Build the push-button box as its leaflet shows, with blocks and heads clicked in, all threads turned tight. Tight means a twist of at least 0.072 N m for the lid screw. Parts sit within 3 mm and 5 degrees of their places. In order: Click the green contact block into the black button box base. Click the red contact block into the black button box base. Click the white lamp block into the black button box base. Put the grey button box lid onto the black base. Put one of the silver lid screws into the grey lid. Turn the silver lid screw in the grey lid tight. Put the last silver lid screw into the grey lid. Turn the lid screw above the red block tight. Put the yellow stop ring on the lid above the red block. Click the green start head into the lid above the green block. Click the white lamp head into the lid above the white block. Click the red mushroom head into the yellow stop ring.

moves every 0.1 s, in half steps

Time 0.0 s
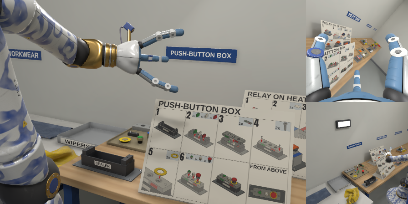C514 R513517439598508520520496402142t500418647i571541647m429541647e436490350

hold
R500496500
R500484500e500484500
R500466500e500466500
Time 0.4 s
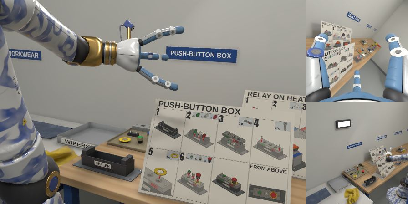C514 R513514439598508520520496402142t500418647i571541647m429541647e436489350

R500452500e500456500
R500448500e500458498
R500452500e500458498
R500456500e500458500
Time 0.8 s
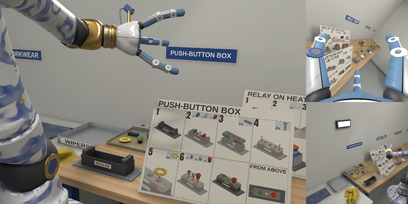C514 R513504439598508520520496402142t500418647i571541647m429541647e436480350

R500458500e500458500
R500458500e500458500
R500458500e500458500
R502462500e500458502
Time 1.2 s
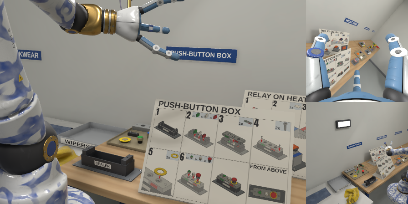C514 R513495439598508520520496402142t500418647i571541647m429541647e436471350

R500474500e501458504
R500488500
hold
hold
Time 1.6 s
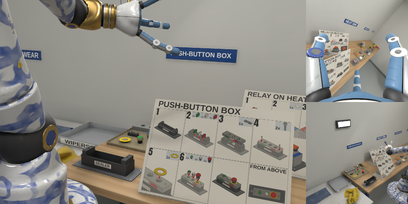C514 R513493439598508520520496402142t500418647i571541647m429541647e436466350

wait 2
Rt500503500i497498500m503498500
Rt500509500i493496500m507496500
Rt500512500i490494500m510494500
Rt500510500i491495500m509495500
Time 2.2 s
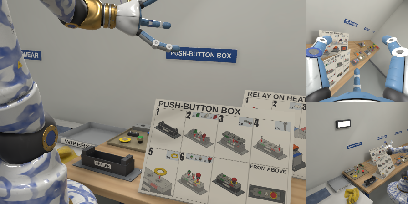C514 R513493439598508520520496402127t500429647i562536647m438536647e436466350

Rt500507500i491495500m509495500
Rt500506500i491495500m509495500
Rt500505500i491495500m509495500
Rt500506500i491495500m509495500
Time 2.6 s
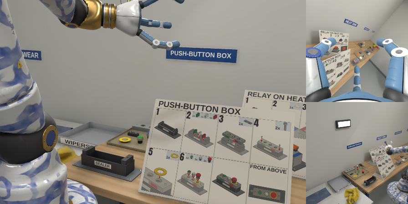C514 R513493439598508520520496402106t500436647i551530647m449530647e436466350

Rt500507500i491495500m509495500
Rt500508500i491494500m509494500
Rt500508500i490494500m510494500
Rt500508500i490494500m510494500
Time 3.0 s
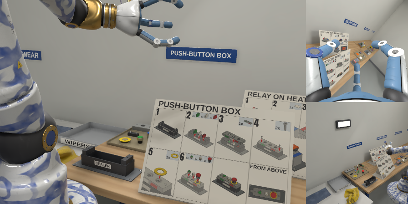C514 R513493439598508520520496402082t500446647i541523647m459523647e436466350

Rt500508500i490494500m510494500
Rt500508500i489494500m511494500
Rt500510500i489494500m511494500
Rt500512499i489494499m511494499
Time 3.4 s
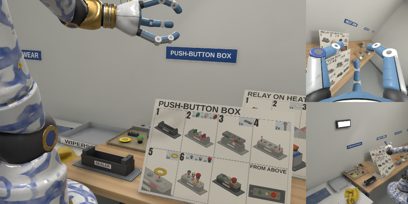C514 R513493439598508520520496402056t500457647i528516647m472516647e436466350

Rt500512499i495497499m505497499
Rt500513500i495497500m505497500
Rt500512500i496498500m504498500
Rt500504499i494496498m506496498
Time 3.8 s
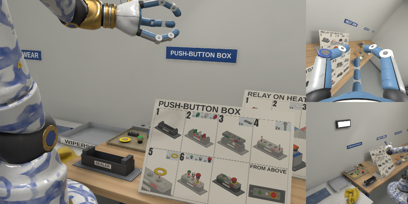C514 R513493439598508520520496402036t500473647i522513647m478513647e436466350

Rt500517493i476486487m524486487
Rt500502500i499499500m501499500
Rt500514495i486492493m514492493
Rt500495504i512507506m488507506
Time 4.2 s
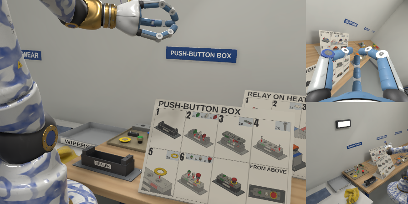C514 R513493439598508520520496402009t500483643i509505641m491505641e436466350

hold
hold
R500498502t500497501
R501494514500496498500
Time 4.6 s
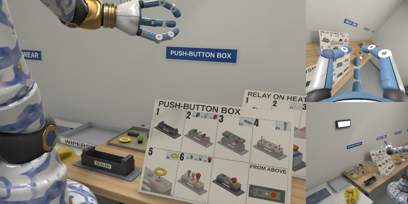C514 R513492440598508520521496402031t500476647i520511646m480511646e436466350

R502486540496486493500
R503474577491472485500
R500466614484460481500
R492468644475448474500e507486554
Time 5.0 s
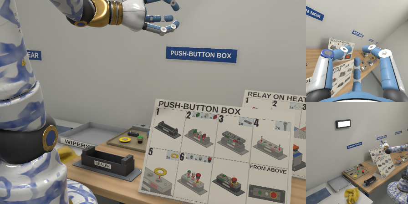C514 R513487459591500540540485410032t500476647i521512647m479512647e437465356

R480480667466438470500e508486564
R469504673455432468500e516490570
R464536668443430468500e523494575
R466572645431432471500e527496576
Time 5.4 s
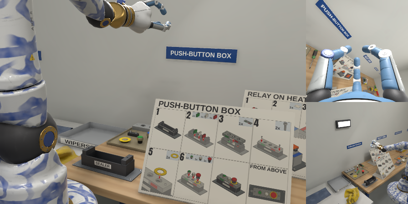C514 R506490495564504577567447448032t500476647i521512647m479512647e441462371

R474604615425438472500
R489626578421448473500
R507632544422458475500
R521624514426468478500
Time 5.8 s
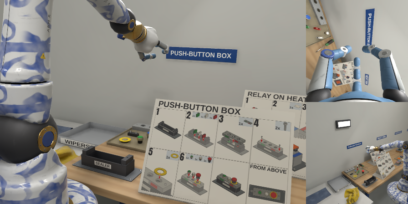C514 R504517509539540583562422508032t500476647i521512647m479512647e447463387

R527604495438476484500
R527578484451484487500e525510532
R523550483468492492500
R514522489485498497500
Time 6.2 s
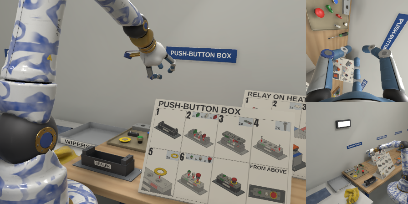C514 R509532506536561571554425538032t500476647i521512647m479512647e452465394

hold
hold
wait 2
B501500500
B506501503
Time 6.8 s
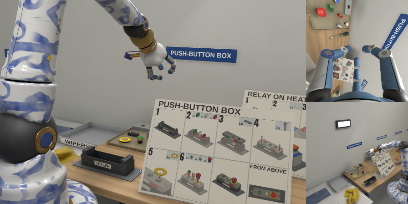C514 R509532506536562570554425538032t500476647i521512647m479512647e452465395

B515502507
B525504512
B533505515
B537506517
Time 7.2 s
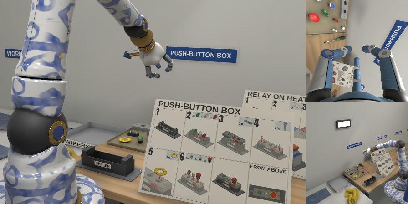C514 R507532520533562571553425540032t500476647i521512647m479512647e453465404

B539506518
B536505517
B531504515
B523503511
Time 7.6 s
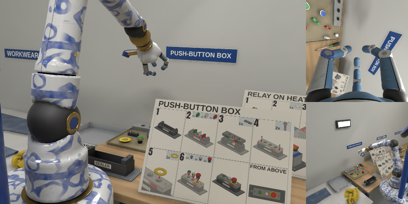C514 R503532537530562573551425543032t500476647i521512647m479512647e455465420

B514502507
hold
hold
hold
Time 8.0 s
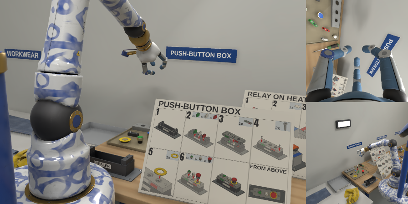C514 R502532540529562573550425543032t500476647i521512647m479512647e455465423

hold
hold
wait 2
R502504504498500500500
R509516511490502505500
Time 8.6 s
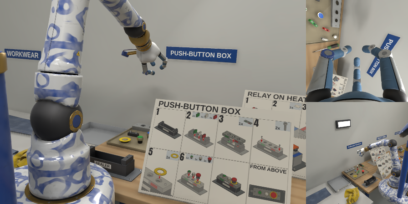C514 R502532540529562573550425543032t500476647i521512647m479512647e455465424

R516534520481502508500
R523556528471502513500
R525572532463502516500
R523586530456502521500e535554601
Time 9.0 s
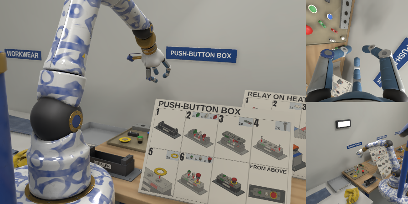C514 R506543545524577559557439556032t500476647i521512647m479512647e461470437

R517596524452502521500e531568609
R506598517450500521500e531580607
R499594506450500521500e530586599
R492584497452498519500e525588588
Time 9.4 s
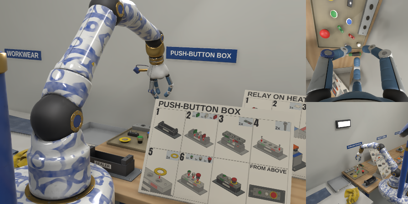C514 R508564548511596527564472572032t500476647i521512647m479512647e467486458

R487572491457496516500e520584572
R485558490467496513500e514572553
R487540489477498508500
R491520493486498505500
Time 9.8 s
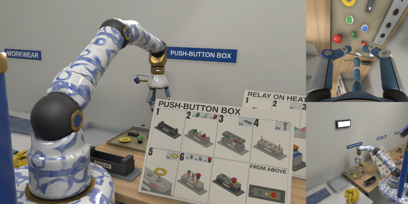C514 R504576545501600503564497577032t500476647i521512647m479512647e470501470

R498506496
hold
hold
R498502500
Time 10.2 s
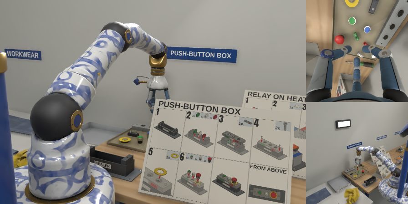C514 R504577545500600500563500577032t500476647i521512647m479512647e471502471

R498520500
R500540500
R500550500
R500546500498500500500
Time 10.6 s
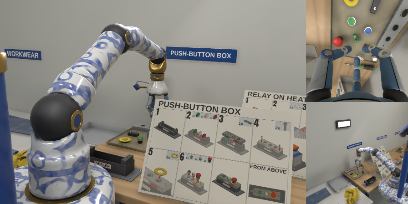C514 R504584545500600500563500577032t500476647i521512647m479512647e471504472

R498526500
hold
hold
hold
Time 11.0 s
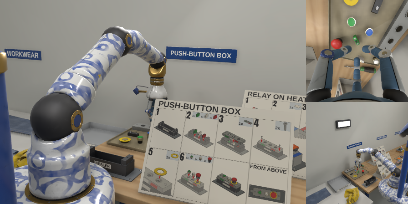C514 R504588545500600499563500577032t500476647i521512647m479512647e471506473

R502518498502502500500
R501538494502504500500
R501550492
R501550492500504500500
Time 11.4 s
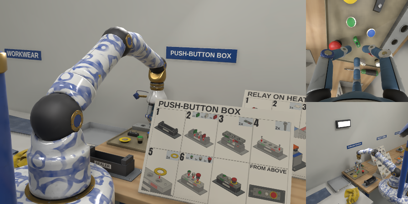C514 R504594544500600500565500576032t500476647i521512647m479512647e471506473

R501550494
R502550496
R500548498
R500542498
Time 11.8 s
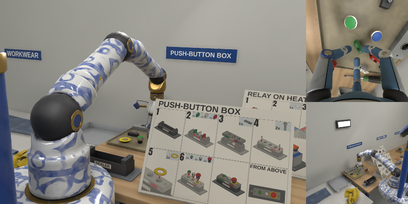C514 R504605543500600500566500575032t500476647i521512647m479512647e472510475

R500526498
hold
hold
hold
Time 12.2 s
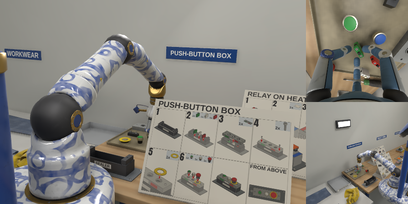C514 R504608542500600500566500575032t500476647i521512647m479512647e472511476

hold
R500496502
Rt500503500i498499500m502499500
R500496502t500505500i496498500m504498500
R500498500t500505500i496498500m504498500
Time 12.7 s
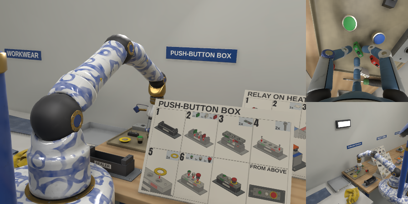C514 R504608543500600500566500575028t500478647i519511647m481511647e472511476

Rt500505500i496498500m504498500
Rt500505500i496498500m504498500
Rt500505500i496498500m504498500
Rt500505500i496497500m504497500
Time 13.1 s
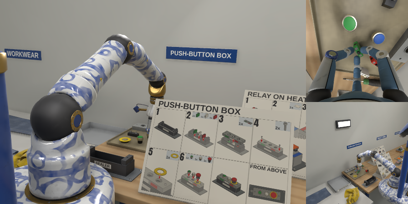C514 R504607543500600500566500575018t500484647i515509647m485509647e472511476

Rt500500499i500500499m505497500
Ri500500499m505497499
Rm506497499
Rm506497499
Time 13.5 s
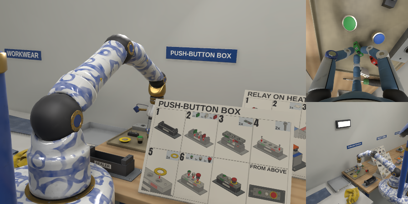C514 R504607543500600500566500575016t500484646i517509647m489506647e472511476

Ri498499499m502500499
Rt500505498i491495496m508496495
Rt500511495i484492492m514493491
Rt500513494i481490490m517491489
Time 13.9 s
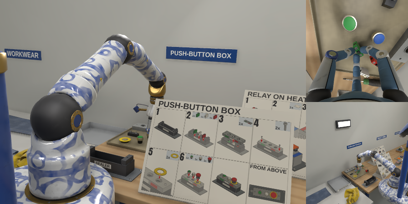C514 R504607543500600500566500575010t500487645i516508646m491503645e472511476

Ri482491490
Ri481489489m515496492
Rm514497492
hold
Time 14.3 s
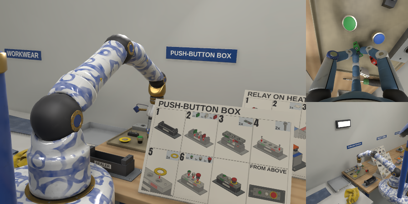C514 R504607543500600500566500575007t500489644i515508646m493500644e472511476

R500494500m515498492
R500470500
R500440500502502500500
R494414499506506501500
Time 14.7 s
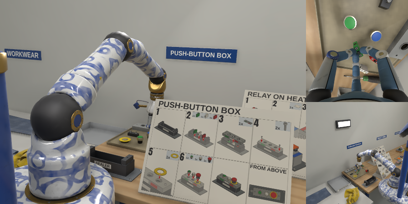C514 R504602543500600501566499575007t500490644i515508646m493500644e472508474

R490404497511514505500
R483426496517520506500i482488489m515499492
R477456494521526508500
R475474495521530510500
